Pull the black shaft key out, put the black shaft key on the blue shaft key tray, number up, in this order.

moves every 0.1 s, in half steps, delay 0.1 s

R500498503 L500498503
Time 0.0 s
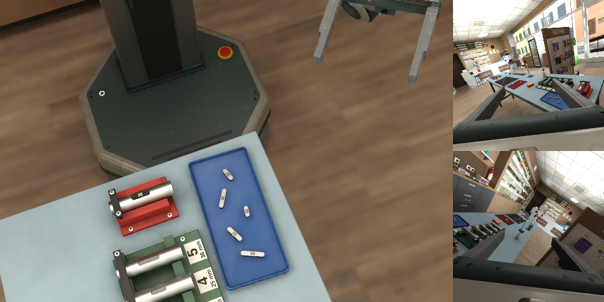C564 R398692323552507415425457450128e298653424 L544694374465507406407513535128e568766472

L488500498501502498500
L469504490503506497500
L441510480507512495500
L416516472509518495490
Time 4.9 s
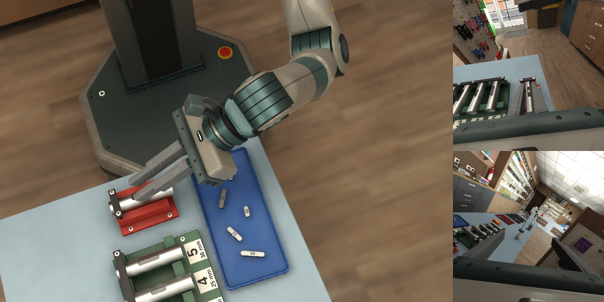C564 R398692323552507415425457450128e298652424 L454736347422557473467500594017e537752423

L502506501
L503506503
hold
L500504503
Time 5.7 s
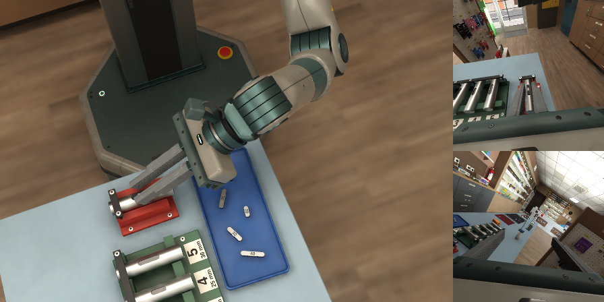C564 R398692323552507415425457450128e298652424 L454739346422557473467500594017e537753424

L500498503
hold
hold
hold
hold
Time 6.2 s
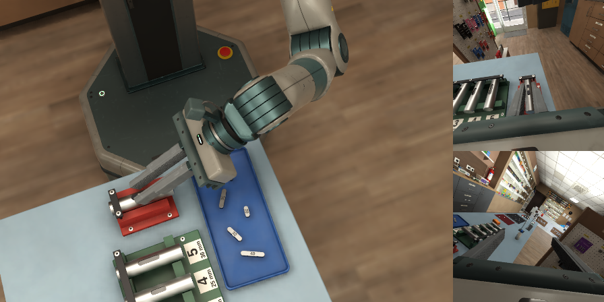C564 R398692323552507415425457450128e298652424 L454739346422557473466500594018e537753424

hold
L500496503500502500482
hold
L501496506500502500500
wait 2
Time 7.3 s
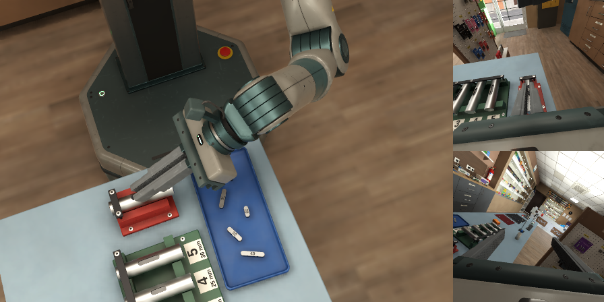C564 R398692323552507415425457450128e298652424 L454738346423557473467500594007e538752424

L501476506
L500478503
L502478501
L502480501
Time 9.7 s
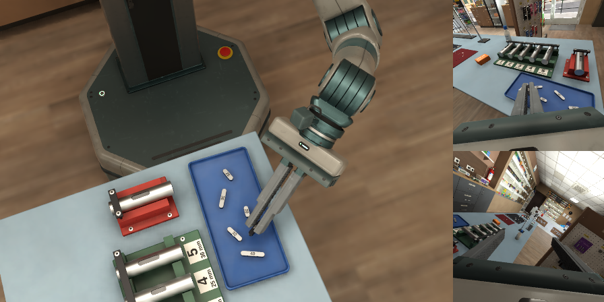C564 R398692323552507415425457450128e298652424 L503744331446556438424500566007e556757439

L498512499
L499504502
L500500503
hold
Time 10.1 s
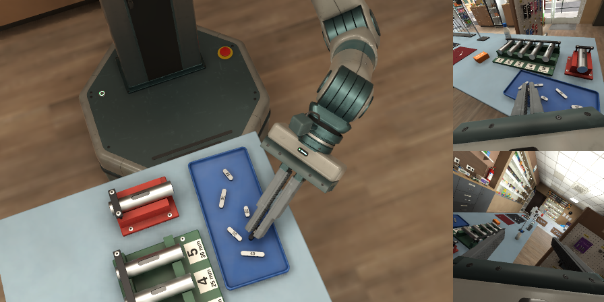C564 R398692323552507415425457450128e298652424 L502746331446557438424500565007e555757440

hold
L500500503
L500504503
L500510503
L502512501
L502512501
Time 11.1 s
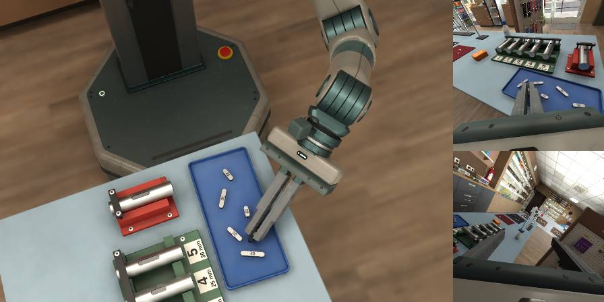C564 R398692323552507415425457450128e298652424 L502749331446557438424500566007e555759441

L503504503
L503504503
L502498501
hold
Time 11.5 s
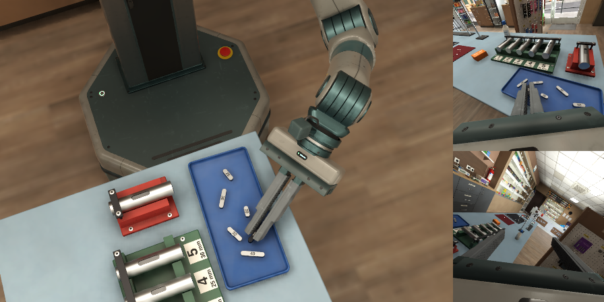C564 R398692323552507415425457450128e298652424 L502749331446556437424500566007e555759441

hold
hold
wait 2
L500498503499500502510
L502498504499500502507
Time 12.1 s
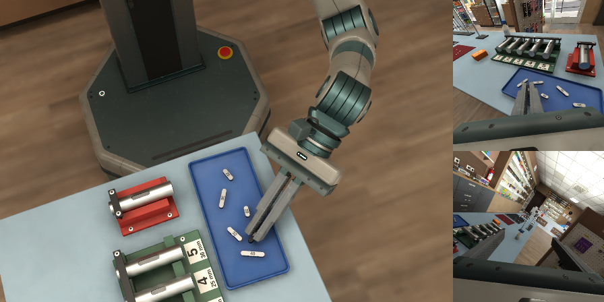C564 R398692323552507415425457450128e298652424 L502749330446556438424500565017e555759441

hold
L503494503
L502492501
L502480504
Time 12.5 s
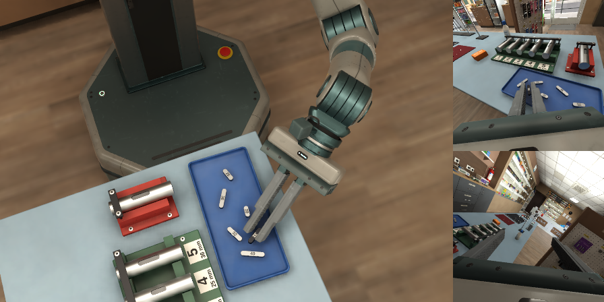C564 R398692323552507415425457450128e298652424 L502749331446556437424500566014e555759442

L505468507500500500517
L511446515
L518428522500500500540
L529410534500500500540
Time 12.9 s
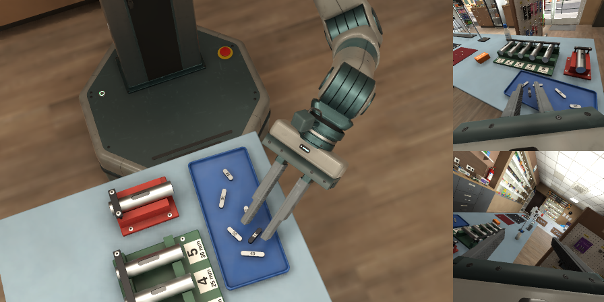C564 R398692323552507415425457450128e298652424 L504741332446556437424500565060e557756439

L538400545500500500540e538458482
L543404548500500500540e540460486
L541416547500500500529e538464492
L534438541
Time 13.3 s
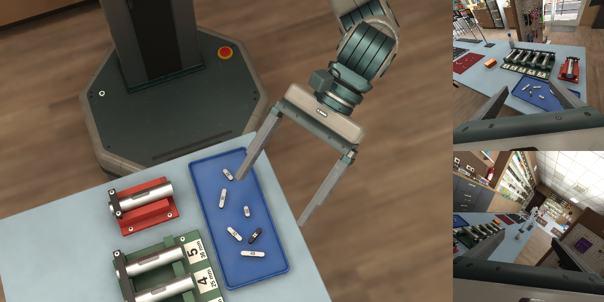C564 R398692323552507415425457450128e298652424 L510725340446556437424500565128e564749437

L526454532
L516474521
L508484512
hold
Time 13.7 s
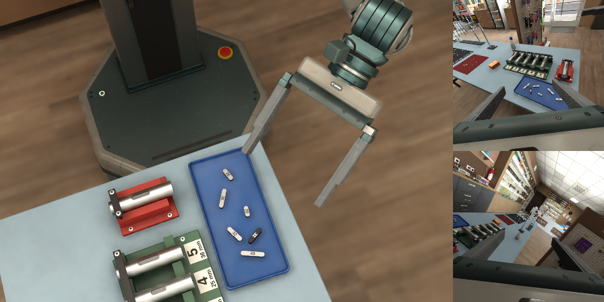C564 R398692323552507415425457450128e298652424 L514719344446556437424500565128e568746438

hold
hold
hold
hold
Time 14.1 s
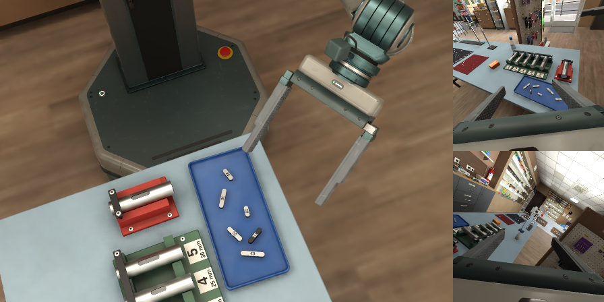C564 R398692323552507415425457450128e298652424 L514719344446556437424500565128e568746438

hold
hold
hold
hold
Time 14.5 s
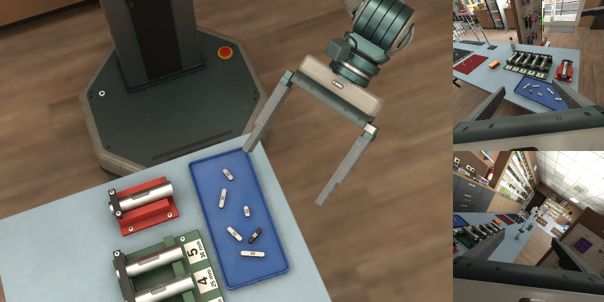C564 R398692323552507415425457450128e298652424 L514719344446556437424500565128e568746438

done
